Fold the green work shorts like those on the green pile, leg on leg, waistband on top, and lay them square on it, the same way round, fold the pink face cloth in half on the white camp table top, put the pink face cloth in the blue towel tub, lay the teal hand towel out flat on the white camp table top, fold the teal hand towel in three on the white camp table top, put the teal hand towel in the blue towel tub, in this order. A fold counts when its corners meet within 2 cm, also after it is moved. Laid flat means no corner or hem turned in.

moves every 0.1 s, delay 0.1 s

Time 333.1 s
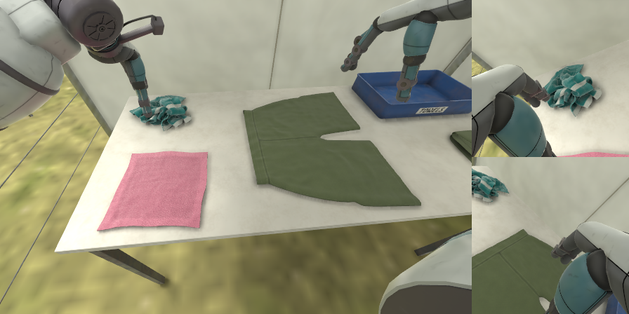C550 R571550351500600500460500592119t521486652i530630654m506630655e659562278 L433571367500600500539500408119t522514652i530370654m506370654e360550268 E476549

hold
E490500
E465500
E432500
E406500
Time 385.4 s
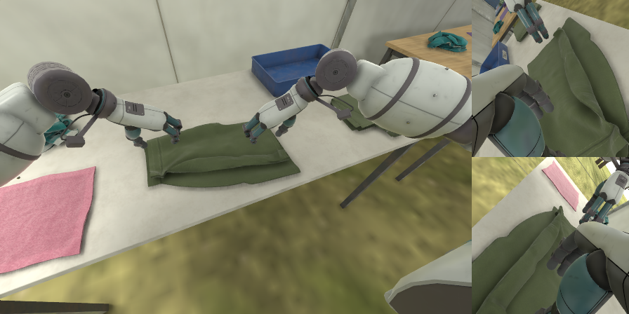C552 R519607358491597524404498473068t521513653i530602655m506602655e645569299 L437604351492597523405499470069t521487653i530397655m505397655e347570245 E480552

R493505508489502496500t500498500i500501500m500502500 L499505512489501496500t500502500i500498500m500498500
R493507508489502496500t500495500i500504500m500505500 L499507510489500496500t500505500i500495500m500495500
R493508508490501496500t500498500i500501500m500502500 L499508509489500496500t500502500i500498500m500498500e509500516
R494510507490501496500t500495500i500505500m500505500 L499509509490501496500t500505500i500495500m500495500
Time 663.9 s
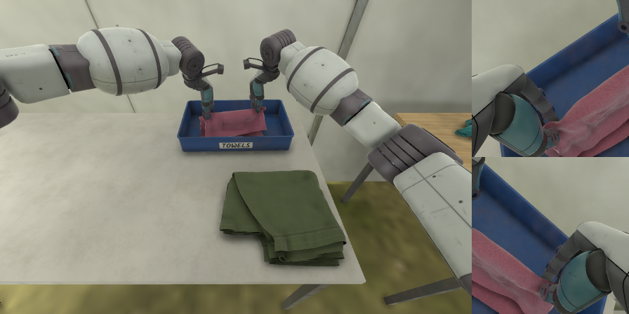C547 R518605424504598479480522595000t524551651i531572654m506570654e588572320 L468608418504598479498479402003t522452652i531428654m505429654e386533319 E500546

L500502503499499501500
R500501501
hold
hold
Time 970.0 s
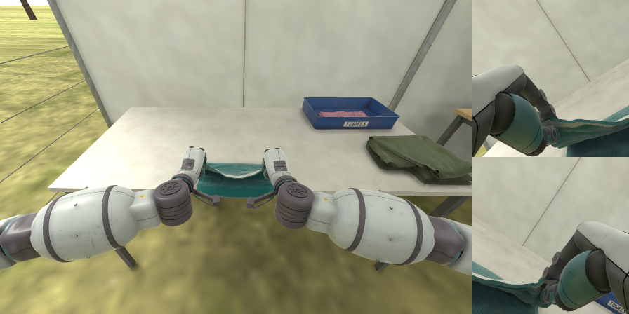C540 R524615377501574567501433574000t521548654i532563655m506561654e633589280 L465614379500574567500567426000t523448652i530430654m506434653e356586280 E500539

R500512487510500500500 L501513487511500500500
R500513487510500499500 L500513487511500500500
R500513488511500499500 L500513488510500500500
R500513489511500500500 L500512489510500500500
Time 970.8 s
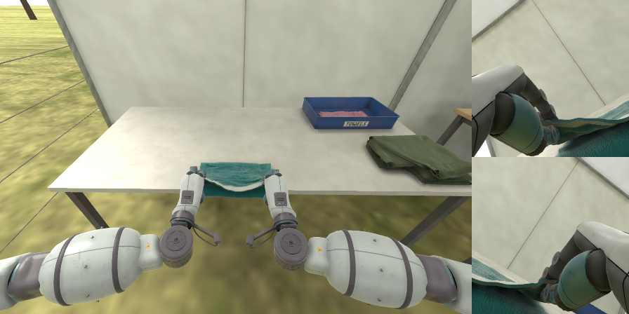C540 R524624367501551586501414551000t521548654i532563655m506561654e632600270 L465623370501551586500586449000t523448652i530429654m506434653e356597271 E500539

R500509494509500500500 L500510494509500500500
R500509495508500500500 L500508495509500500500
R499509495507500500500 L500509495508500500500
R500508496507500500500 L500507496507500500500
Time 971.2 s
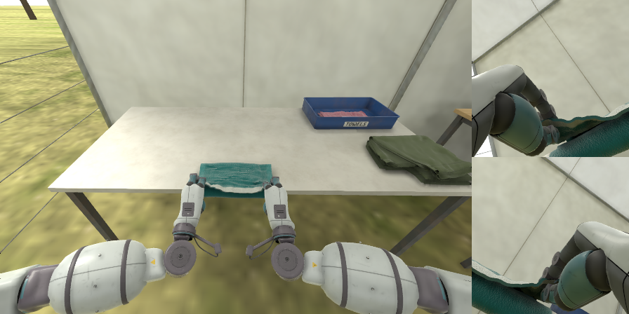C540 R524627365501539592501408539000t521548654i532563655m506561654e631604268 L465627367501539592500592461000t523448652i530429655m506433653e358602269 E500539

R500507497506500500500 L500507497506500500500
R500506498505500500500 L500506497505500500500
R500503499503500500500
L500501500
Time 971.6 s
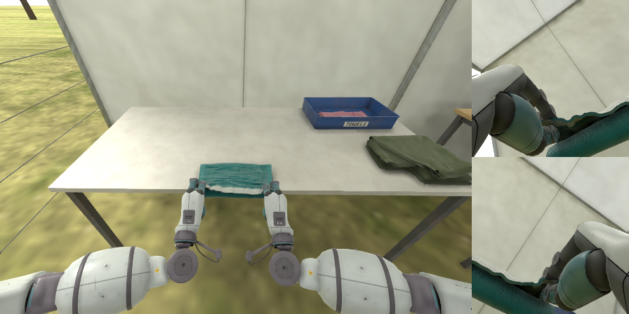C540 R524630364501532595501405532000t521548654i532563655m506562655e629607267 L465629366501531595500595469000t523448652i530429655m506433653e359605267 E500539

hold
hold
R500500499501500500500 L499500499501500500500
R500501498502500500500 L499501498
R500502497502500500500 L499502497502500500500
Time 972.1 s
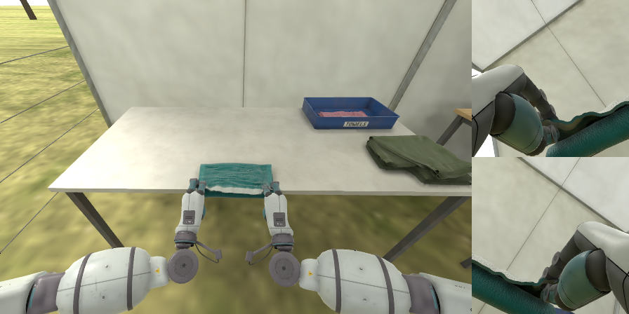C540 R524630364501531595501405531000t521548654i532563655m506562655e629608267 L465629366501531595500595469000t523448652i530429655m506433653e360606267 E500539

R501502496502500500500 L499502497
R501502496502500500500 L499503496502500500500e501500501
R501502496503500499500 L499503496503500500500
R501503497503500499500 L499503497503500500500
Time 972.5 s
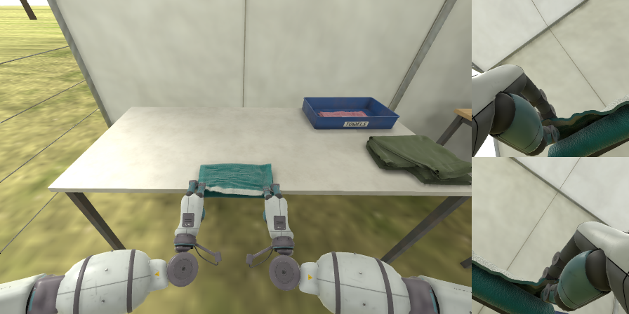C540 R525630362501528596500404528000t521548654i532563655m506562655e629608266 L464630365501528596500596472000t523448652i530429655m506433653e360606267 E500539

R501503497502500500500 L499503497502499500500
R501502497502500500500 L499502497502499500500
R501501497 L499502497
R501501499501500500500
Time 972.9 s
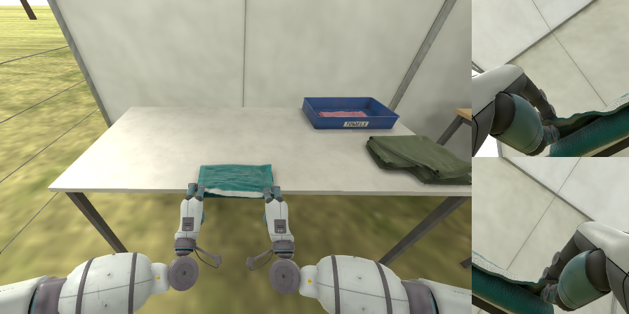C540 R525631361501525597500403525000t521548654i532563655m506562655e628609265 L464631363500525597500597475000t523448652i530429655m506433653e360607266 E500539

R500500500
hold
hold
R500501500 L501500500501500500500
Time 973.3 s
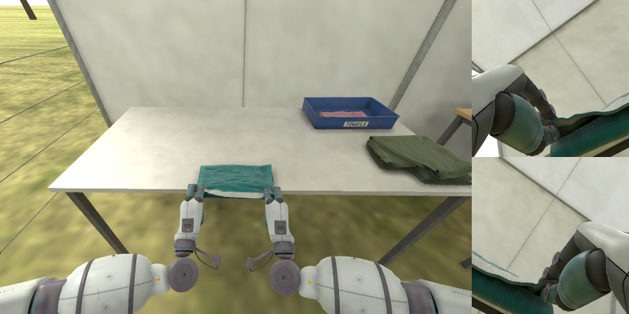C540 R525631361501524597500403524000t521548654i532563655m506562655e628610265 L463631363500524597500597476000t523448652i530429655m506433653e360607266 E500539

R500501499501501500500t503523492i497486494m500495497 Lt501487495i499513495m501502498
R500501499502501500500t502510497i498501500m500502499 L500501499501501500500t500499499i499505498m500498500
R500501499t501504499i498503500m500503500e499499503 L500501499502501501500t499507502i500501500m500496502
R501502499501500500500t501499499i498508501m500506500 L500501499t499510502i500498500m500493502
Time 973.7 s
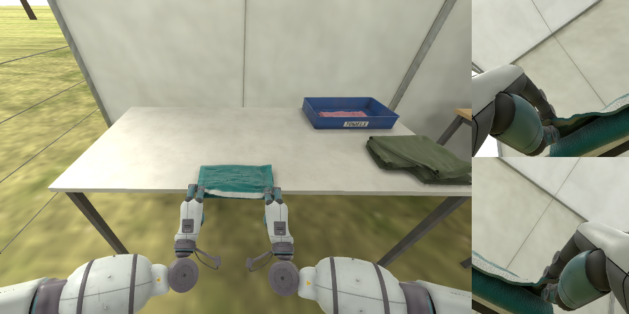C540 R525632361502522597500402522000t520549654i531566656m506564654e628610265 L464631363501523597500597477000t522449652i530429655m506432653e360608266 E500539

R501501500501500500500t501501499i499499498m500502500 L500501499501500500500t500509502m500495501
R500501499502500501500t501498500i499501498m500505500 L500501498501500500500t500509501i500495500m500495500
R500501498t501499500i499499497m500502500 L500501498502500500500t500501500i500499500m500499500
R500502497501500500500t501495500i499504498m500505500 L500501497t500502500i500497500m500497500
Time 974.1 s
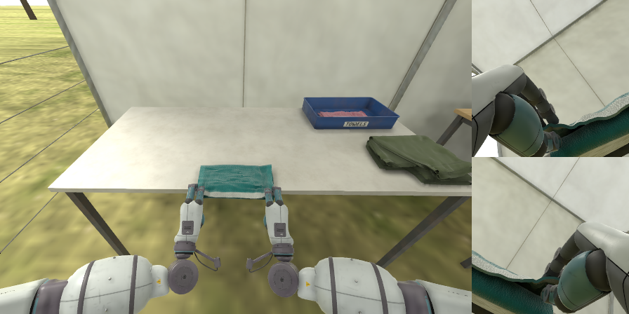C540 R525632360502520598501402520001t521548653i530569655m506568654e627610265 L464632362501521598499598479013t521459654i530426654m506426654e360608266 E500539

R500501496502500499500i500502499m500501500 L500501496502500500500t500500499i500499500m500499500
R500501495t501494500i500505500m500504500 L500501495t500504500i500495500m500496500
R500502494501500500500t500497500i501502501 L500502494501500500500t500501500i500499500m500499500
R500502493502500500500t500495500i501505501m500506500 L500502493502500500500t500504500i500496500m500496500
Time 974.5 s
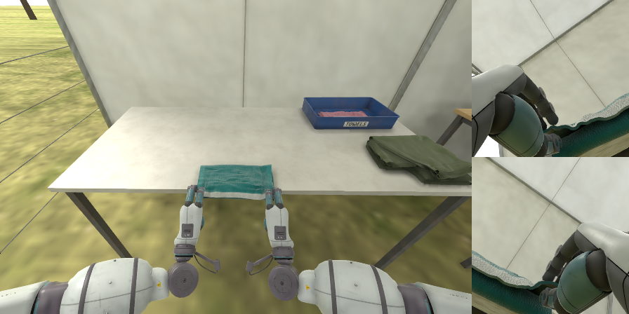C540 R525632358502518598500402518009t522543653i529573653m506572654e627611265 L464632360501518598499598482017t521461653i530423654m506423654e361609265 E500539

R500502493503500500500t499498500i501502501m500503500 L501502493503500500500t500501500i500499500m500499500
R499502492503500500500t499495500i500505501m500505500 L501502492503500500500t500505500i500495500m500495500
R499502491503500500500t500498500i500502500m500502500 L500502491503500500500t500501500i500499500m500499500
R499503489503500500500t500495500i500505500m500505500 L500503490504500500500t500504500i500496500m500496500e501502499
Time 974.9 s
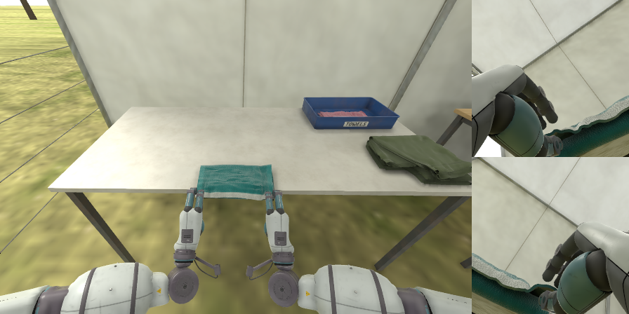C540 R525633355502514599500401514018t521539653i530577655m506577654e627612263 L464633357501515599499599485024t521464653i530420654m506420654e361610264 E500539

R499503489504500500500t500499500i500501500m500501500 L500503489504500500500t500501500i500499500m500499500e502502500
R500504490504500500500t500496500i500504500m500504500 L501504489504500500500t500505500i500496500m500496500
R500504490504500500500t500499500i500501500m500502500 L501504490504500500500t500501500i500499500m500499500
R499505491504500500500t500495500i500505500m500505500 L500505490503500500500t500504500i500496500m500496500
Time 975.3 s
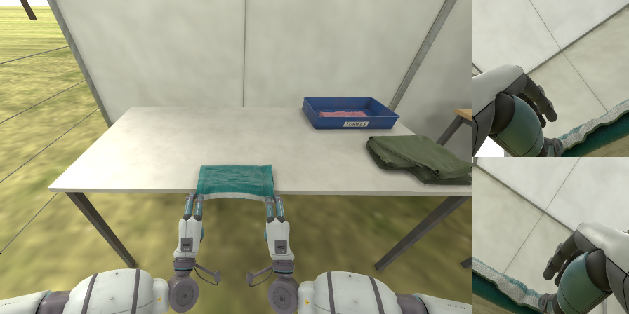C540 R525634350502509600500400509025t521535653i530581654m506581654e626614262 L464634352501509600499600491030t521467653i530417654m506417655e362611263 E500539

R499505491504500500500t500499500i500501500m500501500 L500505490503500500500t500501500i500499500m500499500
R499506492503500500500t500495500i500504500m500504500e497503500 L500506490504500500500t500504500i500496500m500496500
R500507492503500500500t500498500i500501500m500501500e497503501 L500507491504500500500t500501500i500499500m500499500
R500508492504500500500t500495500i500505500m500505500 L500508491504500500500t500504500i500496500m500496500
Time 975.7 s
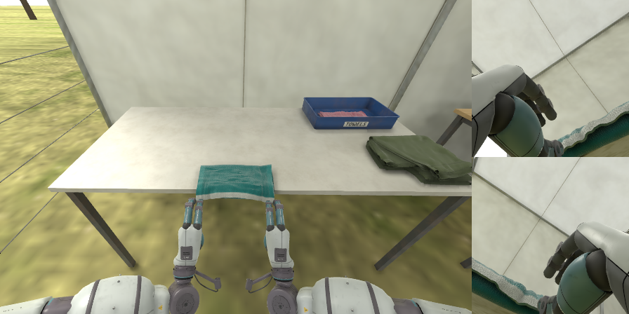C540 R525636347502504600500400504032t521532653i530584654m506584654e625616261 L464636348501504600499600496035t521470653i530414655m506414655e363614262 E500539

R500508493504500500500t500493500i500507500m500507500 L500508492503500500500t501507500i500494500m500494500
R500504496t500491500i500509500m500509500 L501505495502500500500t501508500i500493500m500493500
hold
hold
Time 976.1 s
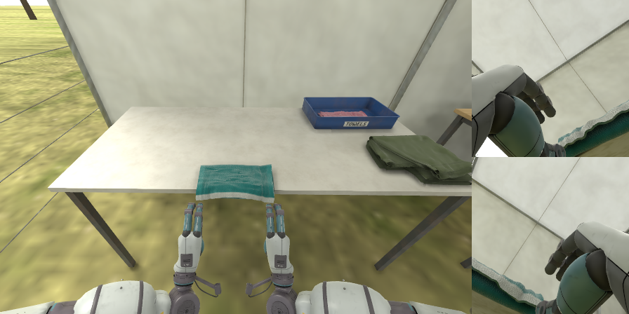C540 R525638344501500600500400500047t521524653i530592654m505592654e624618260 L464638345501500600499600500049t522476653i530408655m506407655e364616260 E500539

R500500500 Lt500501500
hold
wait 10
R499497500497500500500t501501500i500499500m500499500 L500496500497500500500t500499500
R499493501494500500500t501502500m500498500 L500493500494500500500t500498500i500502500m500502500
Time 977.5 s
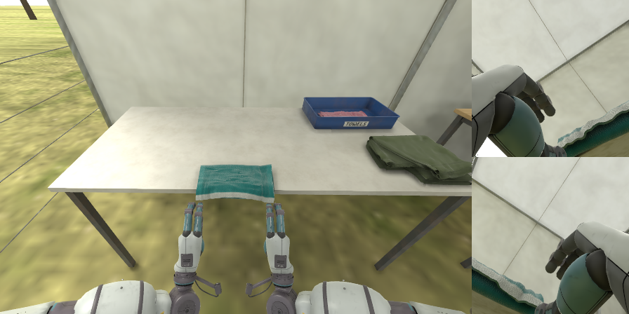C540 R525638344502500600500400500052t521522653i530594654m505594655e624618260 L464638345501500600499600500052t522478653i530406655m506406655e364616260 E500539

R499490501493500500500t501504500m500499500 L501490500493500500500t500497500m500501500
R499490501492500500500t500507500i500497500m500498500 L501490500492500500500t500493499i500504499m500503499
R499489501491500500500t500502500m500498500 L501489501491500500500t500498500i500502500m500502500e492490501
R499488502491499500500t500503500i500497500 L501488502491500500500t500496500i500503500
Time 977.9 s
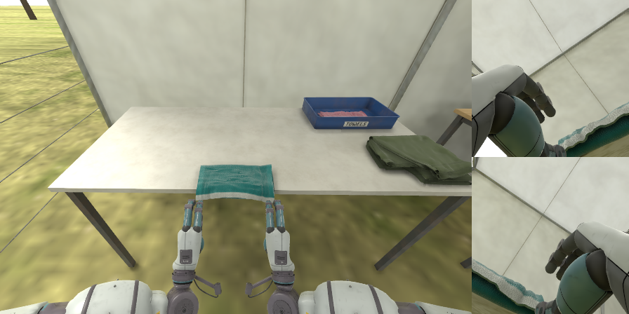C540 R524635345502510600500400510047t522526653i530593654m505593654e627615260 L464635346501510600499600490047t522475653i530409654m506408654e361613259 E500539

R499488503490499500500t500499500i500499500 L502488503490500500500t500501500i500500501
R499488504490500500500t500501500i500499500 L501487503490500500500t500498500i500502500m500503500
R499487504489500501500t500507499i500495499m500497499e507489504 L501487503489500500500t500496500i500503500m500502500
R499487504488500500500t500502500i500497500m500497500 L501488504488500500500t499500500i500502500
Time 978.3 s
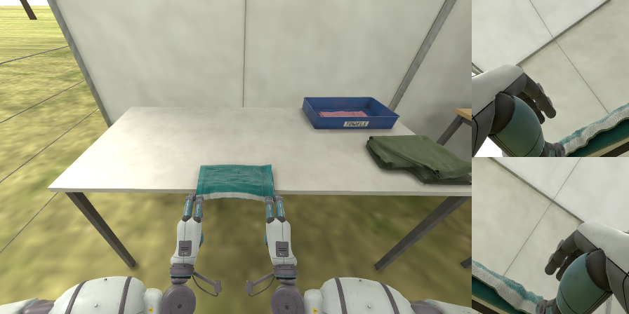C540 R523631346501524597500403524043t522527653i530590654m506591654e630611259 L465630347501524597499597476043t522473653i530410655m506410654e357609260 E500539

R499488505488500500500i500499500m500499500 L501489505488500500500t500498500i500503500m500503500
R499490506488500500500t500505499i500497500m500498500 L501489505488500499500t500496499i500503499e495489505
R500490507487500500500t500501500i500499500m500498500 L501489505487499499500t500500501i500501500m500501500e495488507
R500491507487500500500m500499500 L500491506487500500500t500501500e495487507
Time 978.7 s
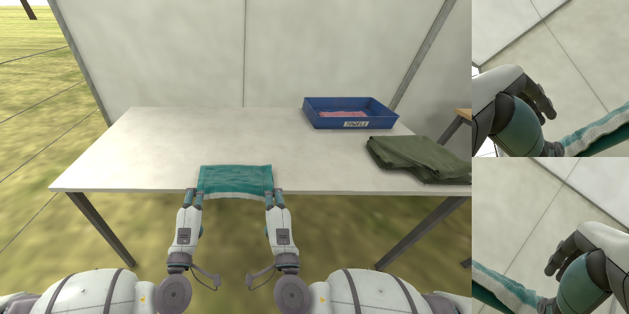C540 R523627348501541591501409541037t522531653i530587654m506589654e633607261 L465626349501541591500591459036t522470653i530414654m506413654e354604261 E500539

R501492508487500500500t500506499i500496499m500497499 L500492508487500500500t500497500i500503500m500502500
R500493509486500500500t500500501i500498500m500498500 L500492509486500500500t500499500i500501500m500502500
R500492511486500501500t500500501i500500501m500499500e503486512 L500492510486500500500t500498500i500501500m500501500
R500492512486500501500t500503499i500498500m500498500 L500493512486500500500t500494499i500504499m500502499
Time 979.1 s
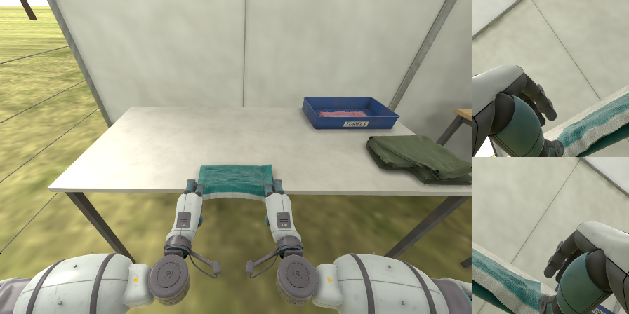C540 R523624351501558581500419558028t522536652i530583654m506586654e635602264 L465624351500558581500581442032t522468653i530416654m506415654e353599264 E500539

R500493514486500500500t500499500i500499500m500498500 L500494514486500500500t499500500i500499500m500501500
R500494514485500500500t500502499m500499500 L500493515485500500500t500496500i500502500m500502500e500484516
R501493515486500500500t500504500i500498500 L500493515485500500500t500502501i500499501m500500501e501483518
R500494516486500500500t500499501i500500501m500499501 L500494516486500500500t500499500e502484517
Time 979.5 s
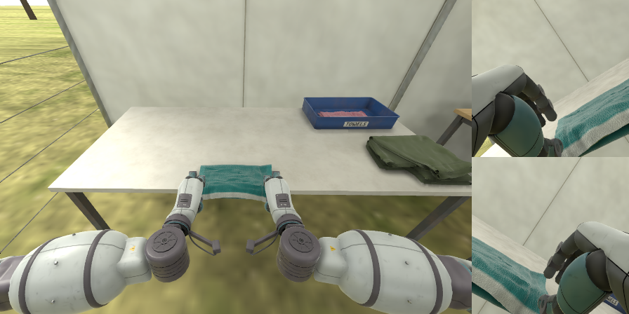C540 R523622356501574567501433574028t522535653i530583654m506584654e635596270 L465622356500574567500567426030t521466653i530417654m506416654e353594270 E500539

R500495516486500500500t500501500i500499500m500499500 L500496516486500500500t500495499i500503499m500502499e503486516
R500495516486500500500t500497500 L500495517486500500500t499500500i500501500m500502500e504485517
R500497516486500501500t500498500m500499500 L500497516486500500500t500501500i500501500
R500497517486500501500 L500497516487500500500
